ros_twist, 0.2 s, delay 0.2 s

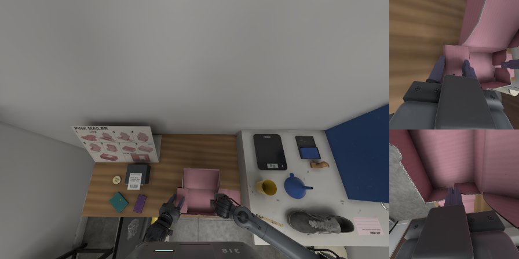R 126 -125 863, 1 -1 -100, 100 -5 1, 1. L 143 90 882, 61 -34 -72, -26 -94 23, 45. Base. Head 0 69. Camera 216 0 1749, 36 0 -93, 0 -100 0

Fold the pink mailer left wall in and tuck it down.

right_twist: {linear: {x: 0.000, y: 0.000, z: 0.000}, angular: {x: 0.00, y: 0.00, z: 0.00}}
right_gripper: {position: 0.007}
left_twist: {linear: {x: -0.001, y: -0.055, z: -0.005}, angular: {x: 0.21, y: -0.03, z: 0.19}}
left_gripper: {position: 0.044}
cmd_vel: {linear: {x: 0.000, y: 0.000}, angular: {z: 0.00}}
head: {pan: 0.00, tilt: 0.00}
